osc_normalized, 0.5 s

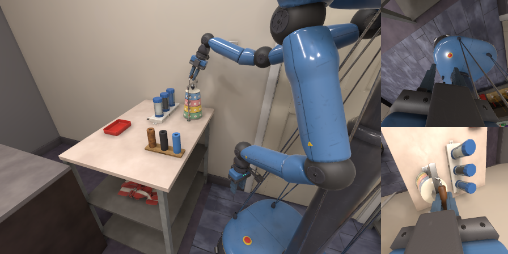R 718 125 1045, 24 32 -92, 72 58 38, 14. L 168 204 655, 0 0 -100, 0 -100 0, 42. Base. Camera -221 682 1333, 75 -43 -51, -50 -86 -1

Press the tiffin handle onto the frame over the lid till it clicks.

[-0.005, 0.002, -0.080, 0.000, 0.000, 0.000, 1.00, 0.000, 0.000, 0.000, 0.000, 0.000, 0.000, 0.12, 0.000, 0.000, 0.000]
